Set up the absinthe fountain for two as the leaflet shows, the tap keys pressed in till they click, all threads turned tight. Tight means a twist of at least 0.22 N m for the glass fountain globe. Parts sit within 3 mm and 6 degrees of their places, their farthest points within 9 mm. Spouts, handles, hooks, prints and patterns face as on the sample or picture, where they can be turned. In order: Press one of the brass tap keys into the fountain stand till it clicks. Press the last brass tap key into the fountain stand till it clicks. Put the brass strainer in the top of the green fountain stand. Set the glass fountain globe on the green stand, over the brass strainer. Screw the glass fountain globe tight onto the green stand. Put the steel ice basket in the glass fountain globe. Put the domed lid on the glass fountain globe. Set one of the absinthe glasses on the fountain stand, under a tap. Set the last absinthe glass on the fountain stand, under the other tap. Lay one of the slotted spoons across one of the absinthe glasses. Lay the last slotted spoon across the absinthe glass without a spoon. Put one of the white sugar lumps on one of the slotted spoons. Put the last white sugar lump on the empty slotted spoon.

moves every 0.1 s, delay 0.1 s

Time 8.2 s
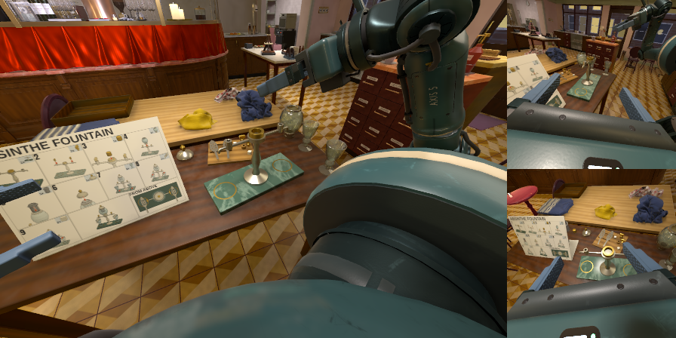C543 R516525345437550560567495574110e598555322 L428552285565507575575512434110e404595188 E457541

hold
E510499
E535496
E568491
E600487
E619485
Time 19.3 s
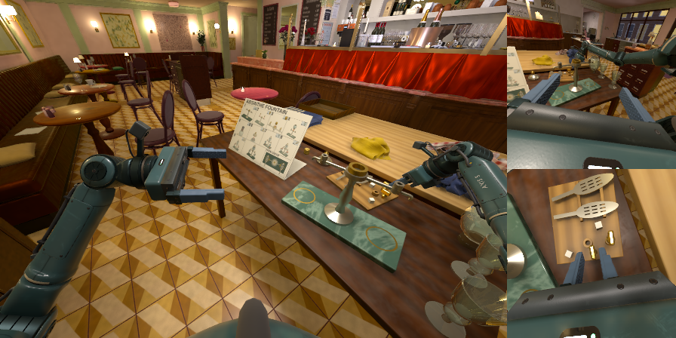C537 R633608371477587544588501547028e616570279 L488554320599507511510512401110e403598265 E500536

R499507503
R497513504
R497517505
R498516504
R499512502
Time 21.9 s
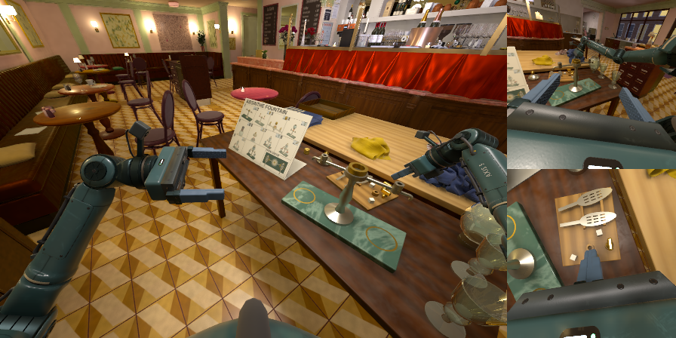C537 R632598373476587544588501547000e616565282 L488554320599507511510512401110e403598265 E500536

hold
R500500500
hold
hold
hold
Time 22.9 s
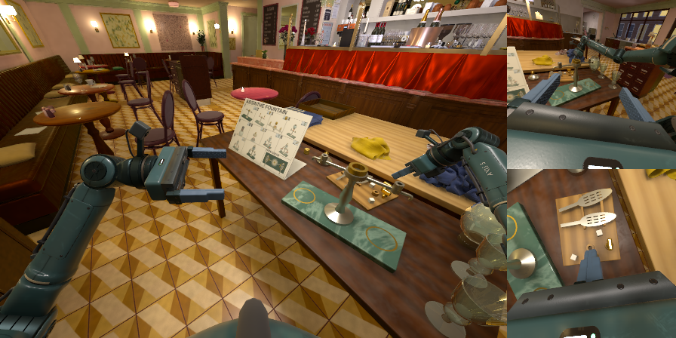C537 R632598373476587544588501547000e616565282 L488554320599507511510512401110e403598265 E500536

R500501500500500500528
R501504499
R502508498
R503513497500501500500
R504516496
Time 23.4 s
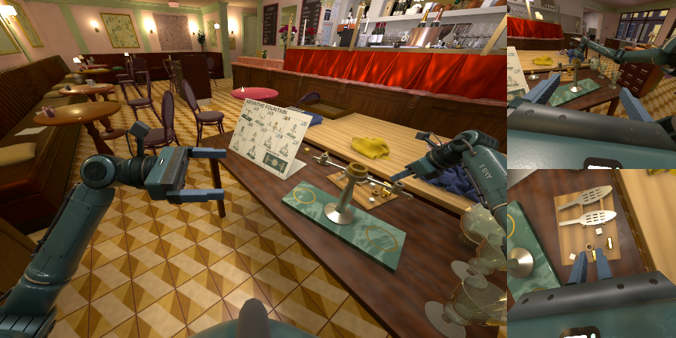C537 R633603373477587544589501546028e616567281 L488554320599507511510512401110e403598265 E500536

R504515497
R503510498
R500505499
hold
hold
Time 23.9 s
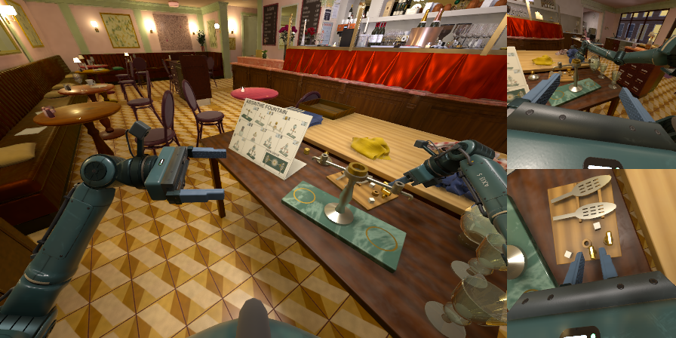C537 R634606372477587544589501546028e616569280 L488554320599507511510512401110e403598265 E500536

hold
R500504501
R499509502
R497515504
R496518504500499500500
R497518503
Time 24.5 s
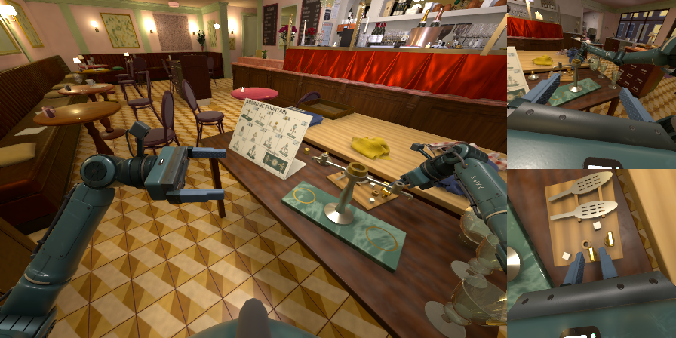C537 R633612373477587544589501546028e615570281 L488554320599507511510512401110e403598265 E500536

R499515502
R500511501
R499508500
R499505500
hold
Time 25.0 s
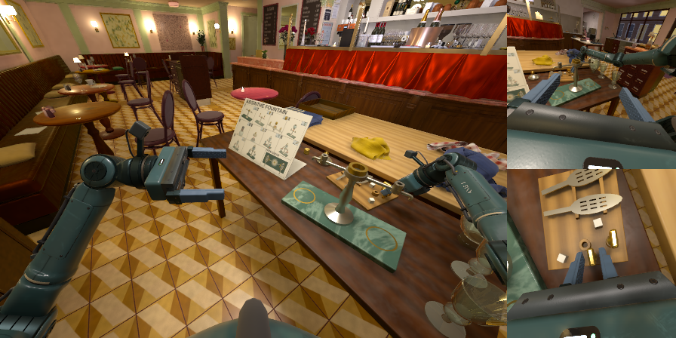C537 R632618374476587544588501547028e613571282 L488554320599507511510512401110e403598265 E500536

hold
R500500500500500500472
hold
hold
hold
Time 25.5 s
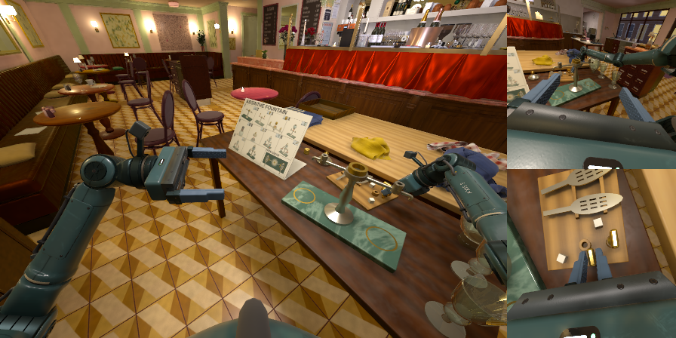C537 R632618374476587544588501547012e613571282 L488554320599507511510512401110e403598265 E500536

hold
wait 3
R501494500
R501488500
R500478500
R499471500
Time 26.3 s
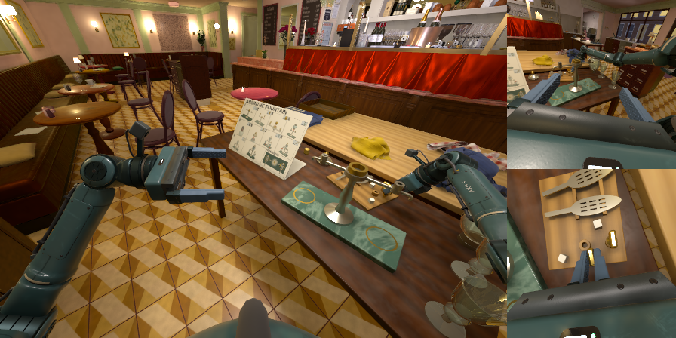C537 R632614374476587544588501547011e614570281 L488554320599507511510512401110e403598265 E500536

R500466500
R500467499500500501500
R500474500
R500484500
R500493500
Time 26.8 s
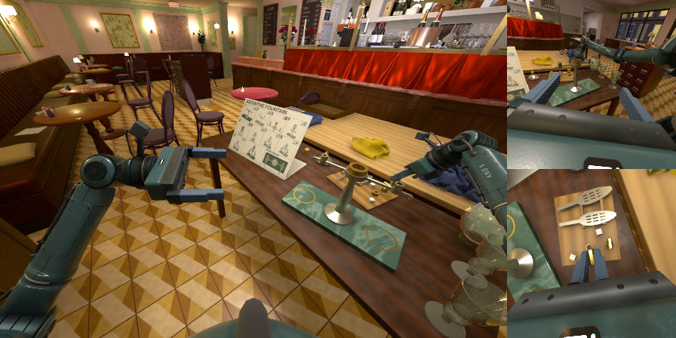C537 R632598374476587544588501547011e616564282 L488554320599507511510512401110e403598265 E500536

R500498500
hold
hold
R500499500
R500497500e498499501 L500497500e500497500
R500491500e498494500 L500491500e500491500
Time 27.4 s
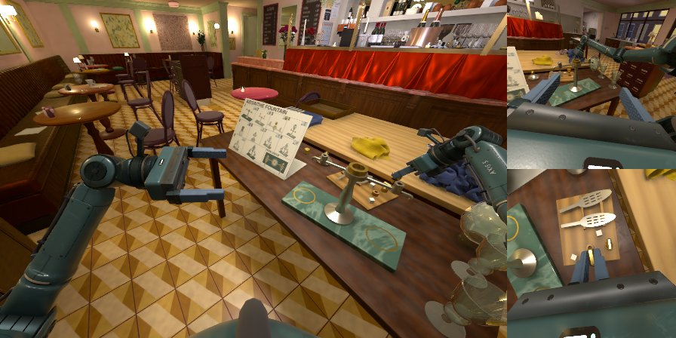C537 R632597373475587544588501547011e616565282 L488554320599507511510512401110e403598265 E500536

R500485500e500486500 L500485500e500485500
R501479500e501481500 L500480500e500480501
R501475500e501478500 L500475500e499478503
R500477500e500479500 L500476500e500478502
R500478500e500479500 L500478500e500479500
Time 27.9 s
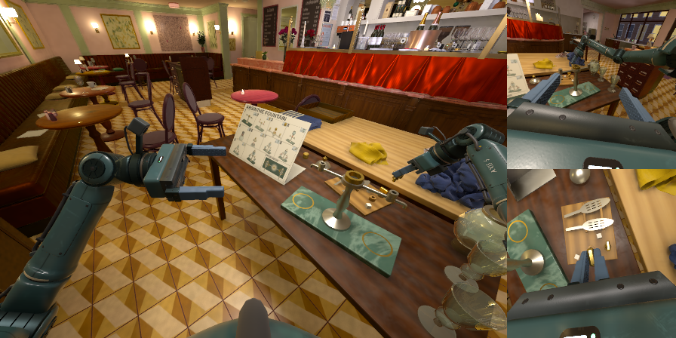C537 R632596374476587544588501547011e616564282 L488552320599507511510512401110e403597266 E500536

R500479500e500480500 L500479500e500480500
R500480500e500481499 L500481500e500481500
R500483500e500482499 L500483500e500482499
R500482500e500482499 L500481500e500481499
R500481500e500481499 L500481500e500481499
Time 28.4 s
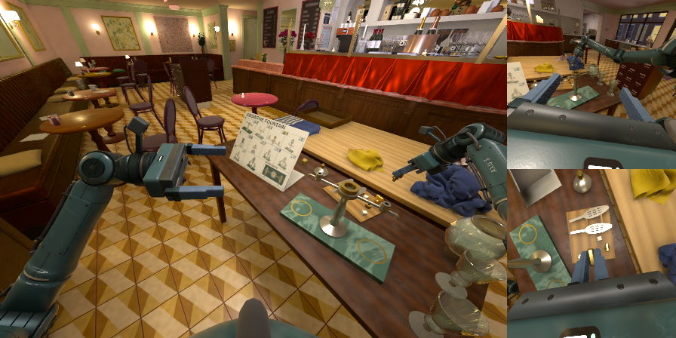C537 R632596373476587544588501547011e616564282 L488552320599507511510512401110e403597266 E500536

R500480500e500481499 L500481500e500480499
R500480500e500481499 L500481500e500481499
R500480500e500481500 L500479500e500480500
R500481500e500481499 L500481500e500481499
R500481500e500481499 L500481500e500481499
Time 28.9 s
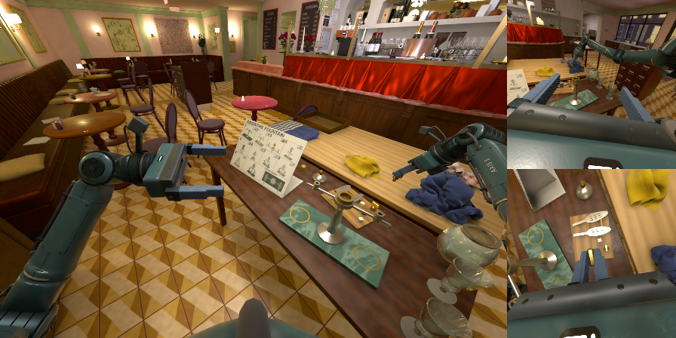C537 R632596373476587544588501547011e616565282 L488553320599507511510512401110e403598266 E500536

R500480500e500481499 L500481500e500480499
R500482500e500481499 L500482500e501481498
R500486500e500483499 L500486500e501483496
R500493500e500490499 L500493500e501490497
hold
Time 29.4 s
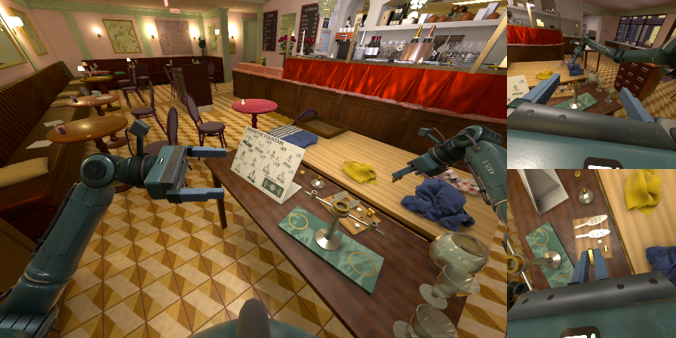C537 R632598373476587544588501547011e616565282 L488554320599507511510512401110e403598265 E500536

hold
hold
hold
hold
R499500495500501500500
R497500489500502500500
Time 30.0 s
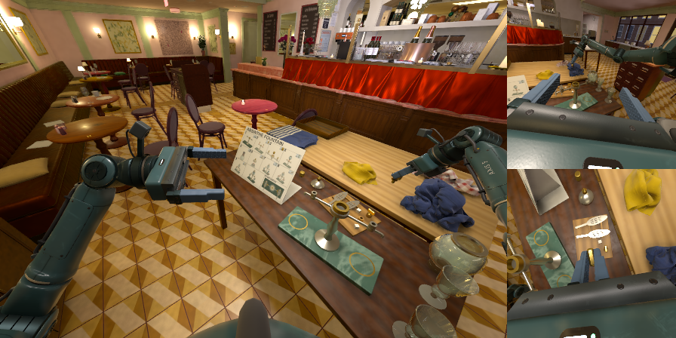C537 R632598373476587544589501546011e616565281 L488554320599507511510512401110e403598265 E500536

R495501479500505500500
R493500470500507500500
R490501460500510500500
R489501454500512501500e523507443
R489501454500514501500e520499445
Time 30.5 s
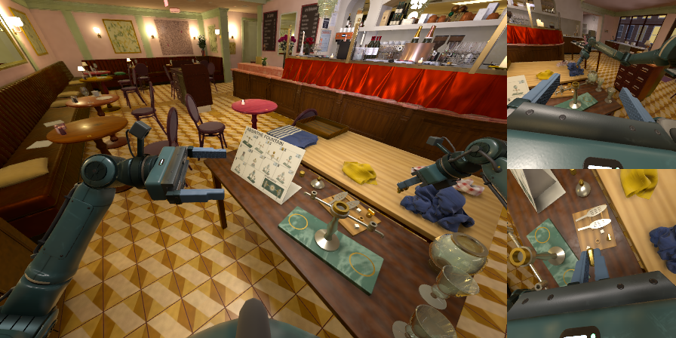C537 R628598356485587548595500532011e627572258 L488554320599507511510512401110e403598265 E500536

R490500458500515501500e517491450
R489499463499516501500
R489499468499517501500
R489498473500517500500
R488498477500517500500
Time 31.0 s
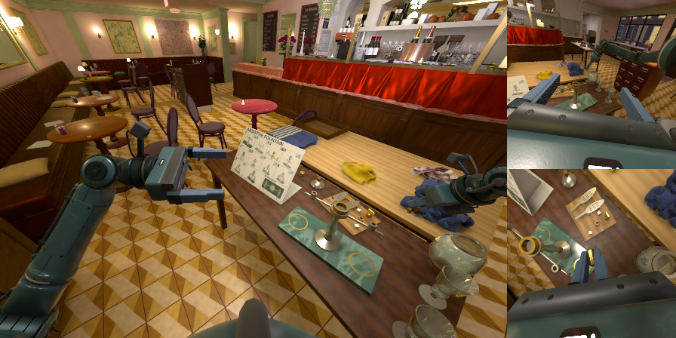C537 R622597336501586550600499499011e634568237 L488554320599507511510512401110e403598265 E500536

R488498481500518500500
R487498484500518500500
R485499487500518500500
R482500490499518501500
R480501494499518501500
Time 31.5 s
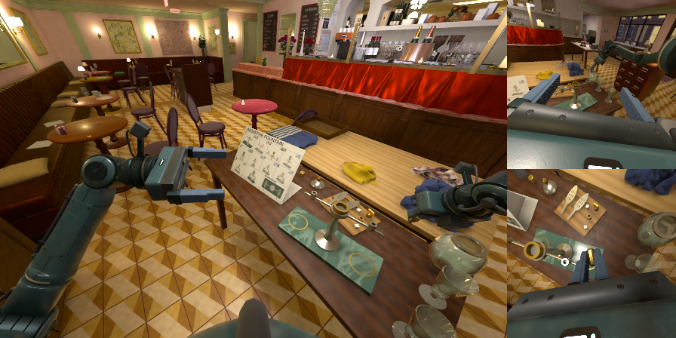C537 R613597328518587547594499466011e633569235 L488554320599507511510512401110e403598265 E500536

R478502497500518500500
R476503499500518500500
R472505501500517500500
R470507503500516500500e482525535
R470508504500515500500e482517535
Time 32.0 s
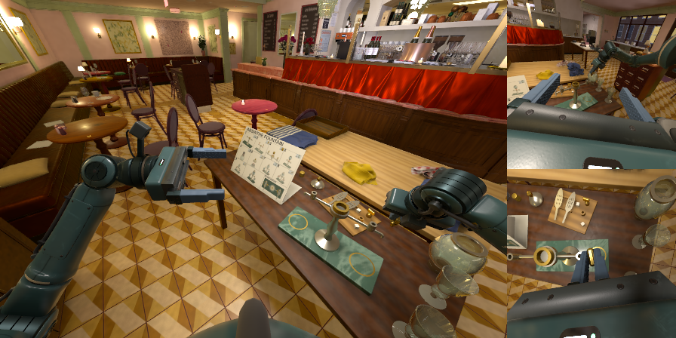C537 R599600328532586539578499438011e628576250 L488554320599507511510512401110e403598265 E500536

R476507503500512501500e486509528
R485504502500507501500e491504518
R492502501e496502508
R497501500500501500500e498500504
hold
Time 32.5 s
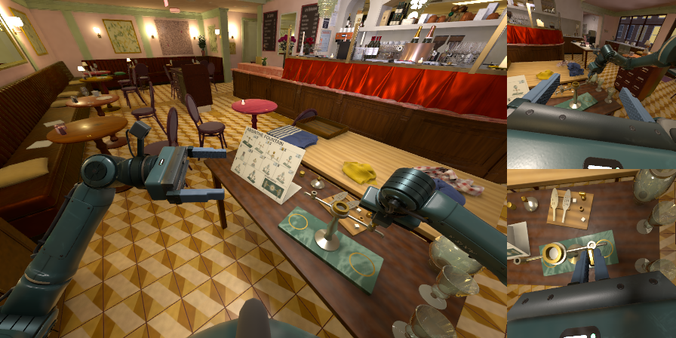C537 R593601329536586536572499430011e623579259 L488554320599507511510512401110e403598265 E500536

hold
R504500504
R508502508e504492500
R511504511e506487501
R511505512e506487501
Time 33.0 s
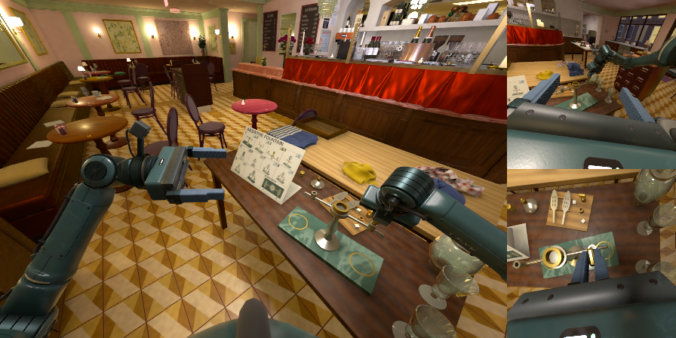C537 R597603333536586535571499430011e625576259 L488554320599507511510512401110e403597265 E500536

R507507508e505491499
R503509503e503494499
R500508500e501498499
R500506500
R500504500
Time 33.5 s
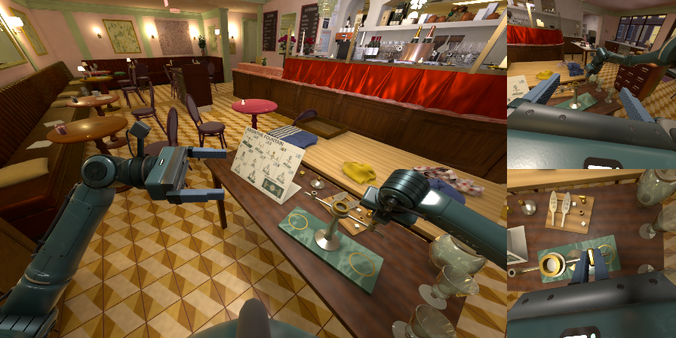C537 R598607334536586536572499430011e626574259 L488554320599507511510512401110e403598265 E500536

hold
hold
R500503500
R500506500
R500509500
R500510500
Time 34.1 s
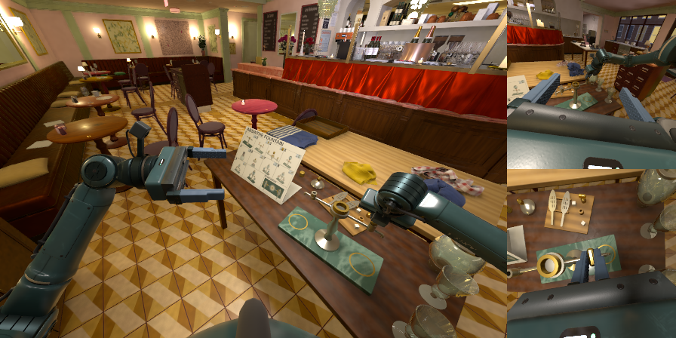C537 R598608334536586536572499430011e626574258 L488554320599507511510512401110e403598265 E500536

R500511500 L500500500
R501513500
hold
hold
R500509500
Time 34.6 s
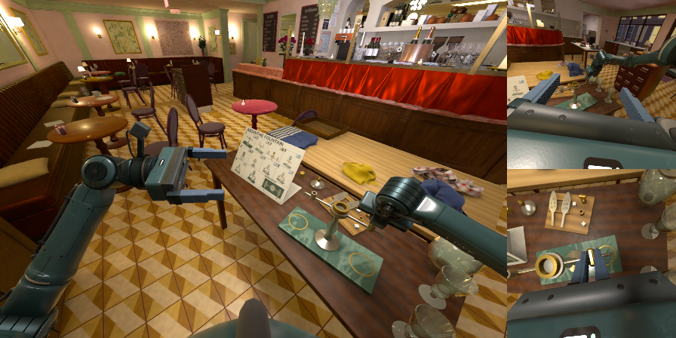C537 R599609335537585537572500430011e627575258 L488554320599507511510512401110e404598265 E500536

R500505500
R500501500
R500498500
R500497500
hold
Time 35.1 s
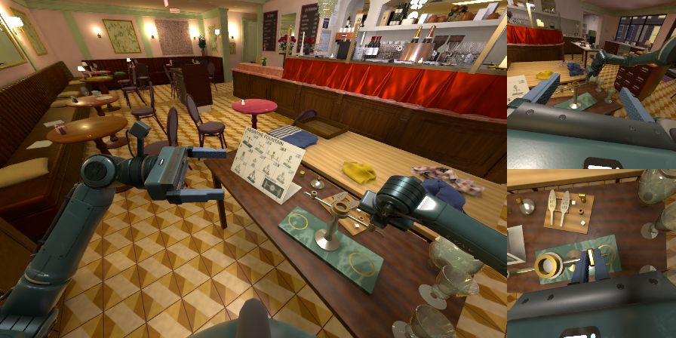C537 R598609334536586536572499430011e626574258 L488554320599507511510512401110e403597265 E500536

hold
R500500500
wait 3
R500500500500500500517
hold
hold
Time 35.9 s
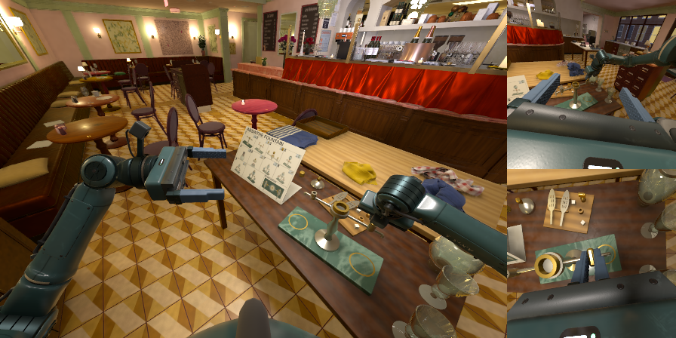C537 R598609334536586536572499430018e626574258 L488554320599507511510512401110e403598265 E500536

hold
R499498499
R498492497
R496486495
R493480492499499500500
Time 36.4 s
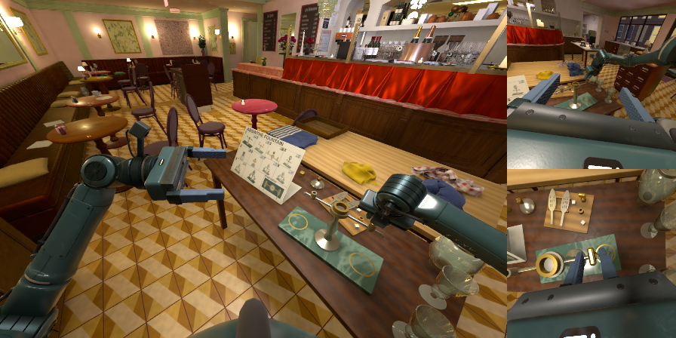C537 R597606333536586536572499430028e626574259 L488554320599507511510512401110e403598265 E500536

R495476492499496500500e506485502
R504476496499490500500e514475492
R513477500499485500500e516469485
R519478502498484501500e516471479
R521481503498486501500
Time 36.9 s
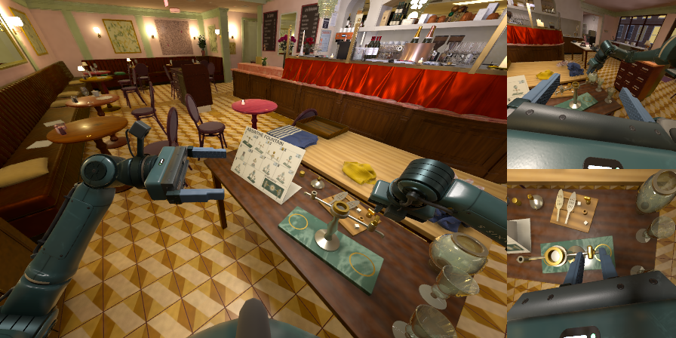C537 R601593331528587540584498445028e633561254 L488554320599507511510512401110e403598265 E500536

R517487504499490500500
R511493503500495500500
R505497501500498500500
hold
hold
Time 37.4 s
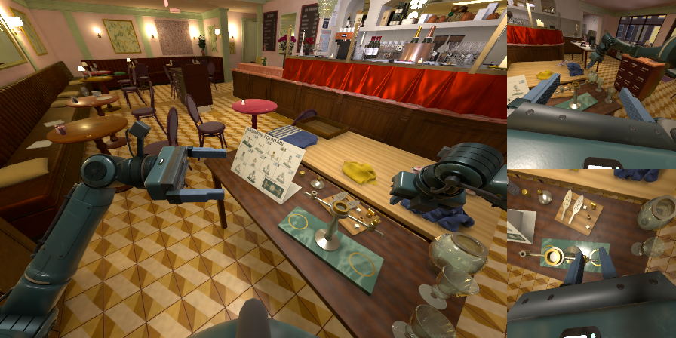C537 R606589333523588542589498454028e635556250 L488554320599507511510512401110e403598265 E500536

hold
B506500500
B518499500
B533499500
B546499500
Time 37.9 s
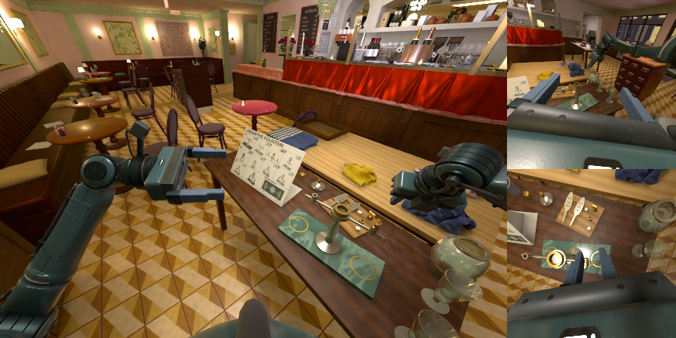C537 R606589333524588542589498454028e635556248 L488554320599507511510512401110e403598263 E500536

B554498500
B559498500
B559498500
R500501501 B554498500
B546498500
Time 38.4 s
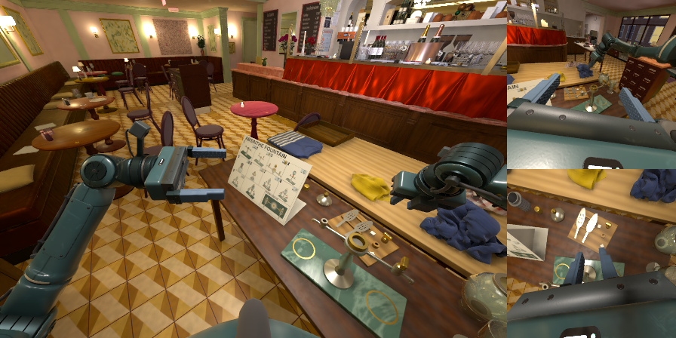C538 R606589332524588542589498454028e635556249 L488554320599507511510512401110e403597265 E500536

B534499500
B519500500
hold
hold
hold
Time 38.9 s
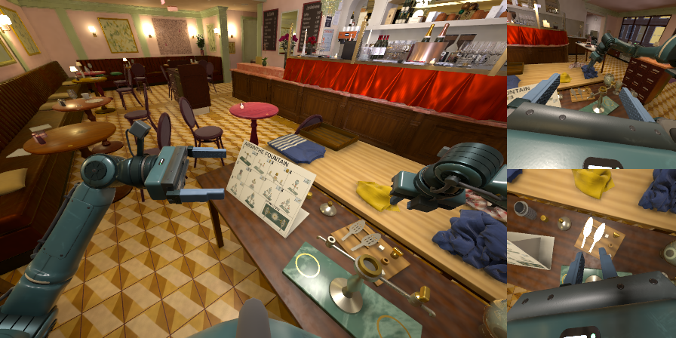C537 R606589333524588542589498454028e635556250 L488554320599507511510512401110e403598266 E500536

hold
hold
hold
hold
R502504502500498500500
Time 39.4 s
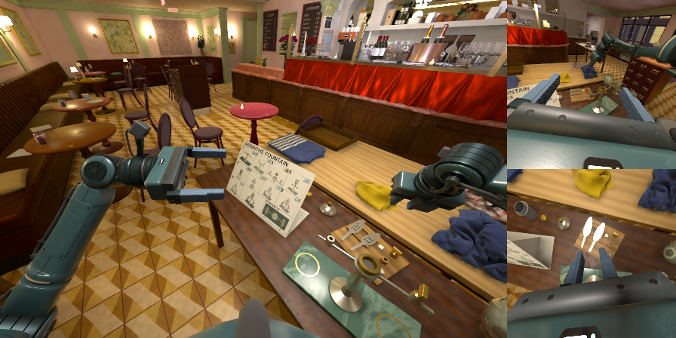C537 R606589333524588542589498454028e635556250 L488554320599507511510512401110e403598265 E500536

R505509505500496500500
R510516508499493500500
R514523511499490500500
R518530514499487501500
R521535515499484501500
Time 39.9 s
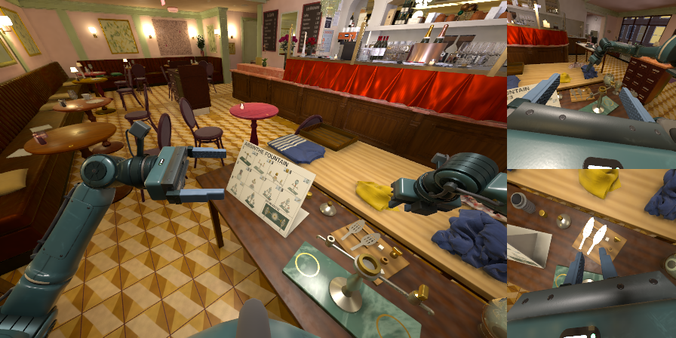C537 R613601338515589544596498471028e636555247 L488554320599507511510512401110e403598265 E500536

R523538513499483500500
R524539510499483500500
R523540507499483500500
R524540503499483500500
R524540499498483500500
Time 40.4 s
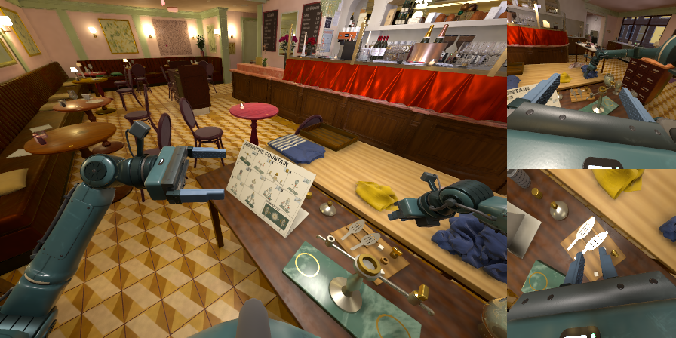C537 R625620343502590544600498500028e635559246 L488554320599507511510512401110e403597265 E500536

R523540495498483500500
R523540491499483500500
R522538488499483500500
R519533488499485500500
R515526489499487500500
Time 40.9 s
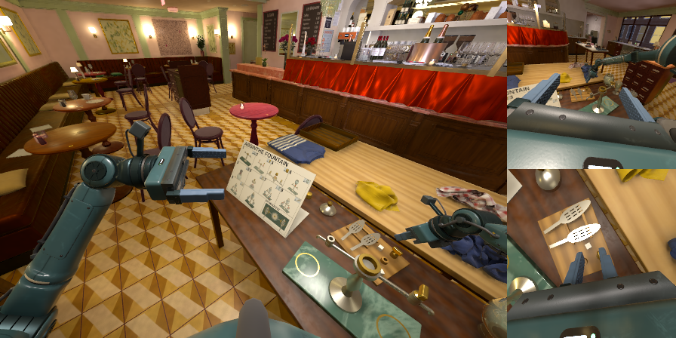C537 R637642337487591539595500532028e633566246 L488554320599507511510512401110e403597265 E500536

R511518491499490499500
R506511494500494499500
R502505497500497500500
hold
hold
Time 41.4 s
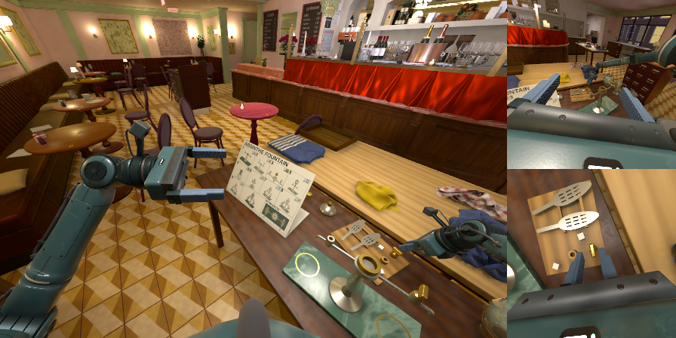C537 R640647335484591537592500540028e632569247 L488554320599507511510512401110e403597265 E500536

R500504502
R499509503
R498514505500499500500
R498518506
R498518505
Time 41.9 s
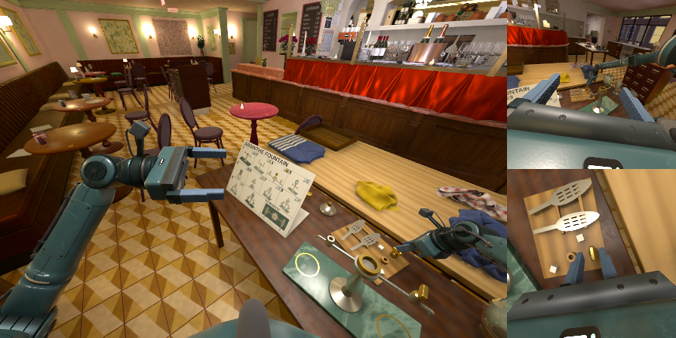C537 R639653337483591537591500540028e629573250 L488554320599507511510512401110e403597265 E500536

R499514503
R500511500
R500509500
R500505500
hold
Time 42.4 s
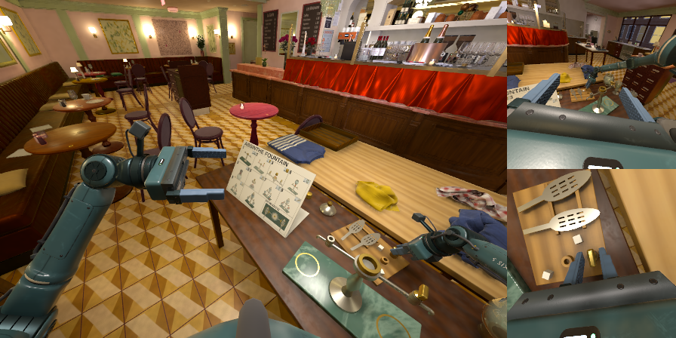C537 R639658338484591537591500540028e627577252 L488554320599507511510512401110e403597265 E500536

hold
R500500500500500499472
hold
hold
hold
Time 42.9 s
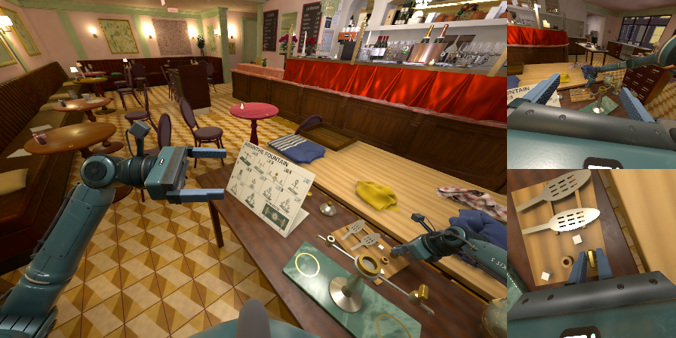C537 R639658338484592537591499540012e627577252 L488554320599507511510512401110e403598265 E500536

hold
hold
R500497500
R500492500
R500484500
R500475499
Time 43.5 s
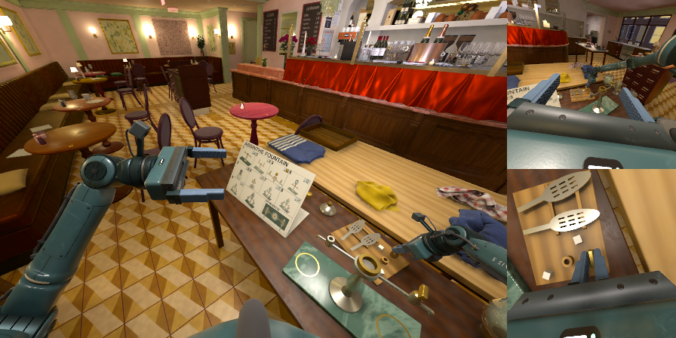C537 R639656338485592537591499540011e628575251 L488554320599507511510512401110e403597265 E500536

R500468499
R500465500
R500470500
R500479500
R500489501500499501500
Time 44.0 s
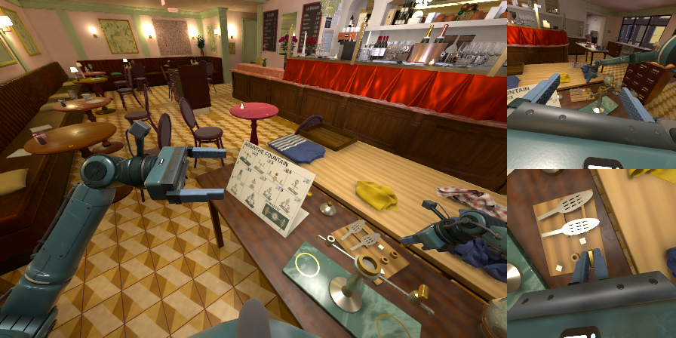C537 R639639337485592537591499540011e633565247 L488554320599507511510512401110e403598265 E500536

hold
hold
R500500500
hold
B499502500
B499506500
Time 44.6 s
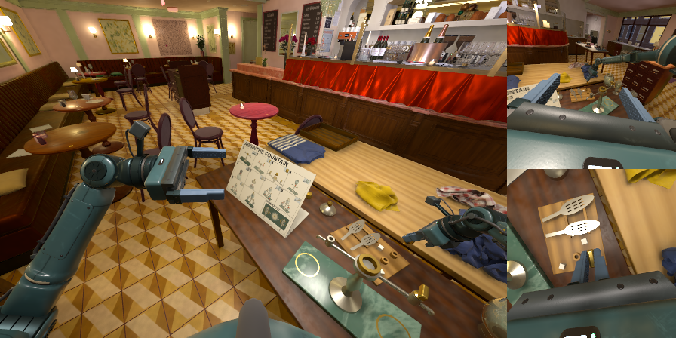C537 R639638338484591537591500541011e633565247 L488554320599507511510512401110e403597265 E500536

B499513500
B499520500
B498526500
B497531499
B497533499
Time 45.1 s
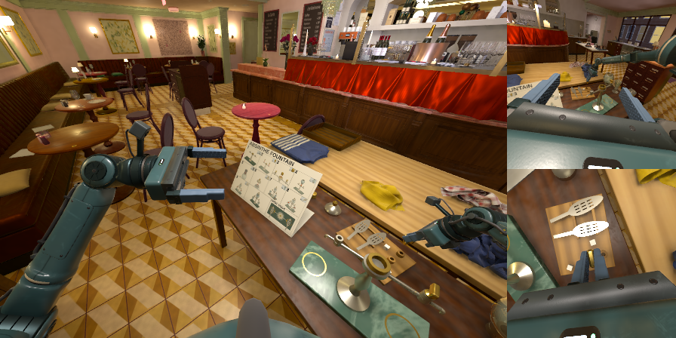C537 R639638338484591537591500541011e633565247 L488554320599507511510512401110e403597265 E500536

B497533499
B497532500
R500500500 B498530500
B498527500
B498521499
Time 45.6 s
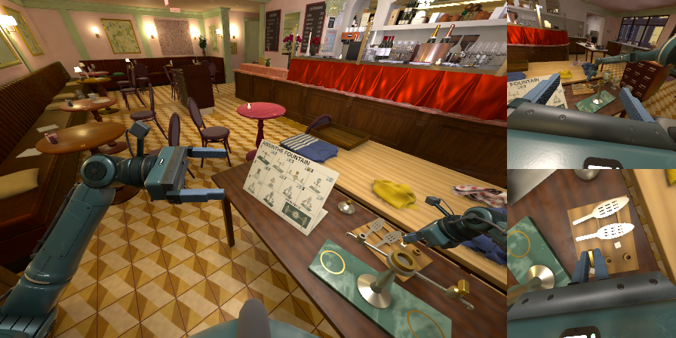C537 R639638338484591537591499541011e632565247 L488554320599507511510512401110e402597265 E500536

B499515500
B500508500
hold
hold
hold
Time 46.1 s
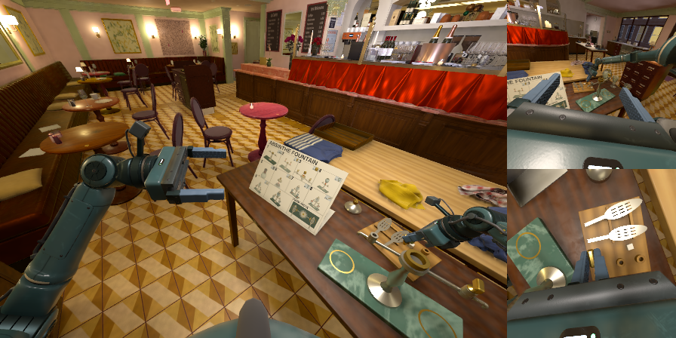C537 R639638338484591537591500541011e633565247 L488554320599507511510512401110e403597265 E500536

hold
hold
hold
hold
R497495501500503500500
